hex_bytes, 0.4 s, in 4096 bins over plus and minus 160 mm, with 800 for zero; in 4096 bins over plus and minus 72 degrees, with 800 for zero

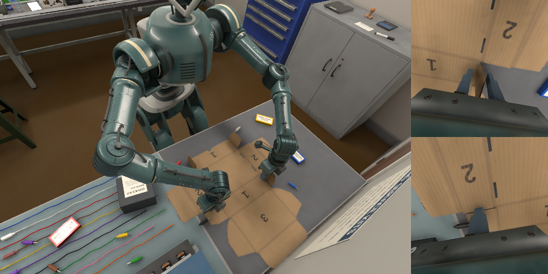R 91 798 278, 0 100 0, 82 0 57, 0. L 320 778 412, 1 100 -1, 83 0 56, 32. Base. Camera 813, 7 79 60, 100 -9 0

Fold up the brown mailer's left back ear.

7F97FF7FA800800800FF27DB7F88B7800803801FFF800800800
